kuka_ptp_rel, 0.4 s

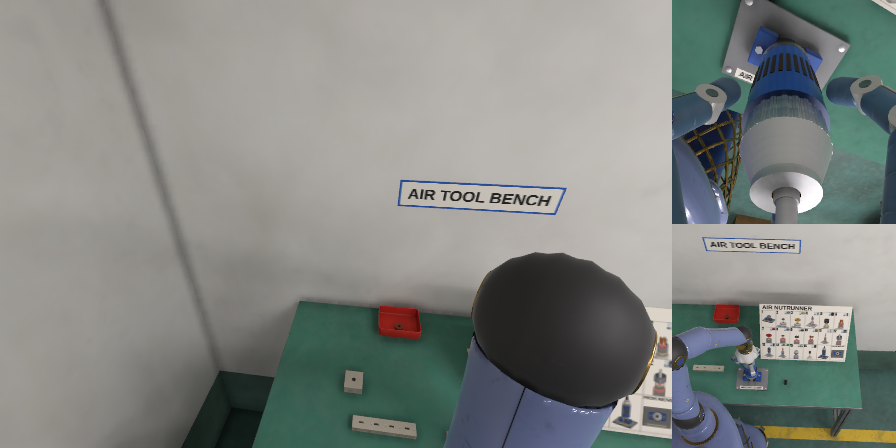R joints 28 8 -33 131 7 43 54, 227 -274 163, 0 0 -100, -49 -87 0, 68, tips 0 -42 146, 36 21 146, -36 21 146. Torso joints 539. Base. Camera 27 125 788, 83 -25 -50, -28 -96 0

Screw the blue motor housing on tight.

PTP_REL {A1 4.90, A2 -0.39, A3 5.39, A4 -0.06, A5 -1.48, A6 -0.31, A7 -45.93}
GRIP(67.9)
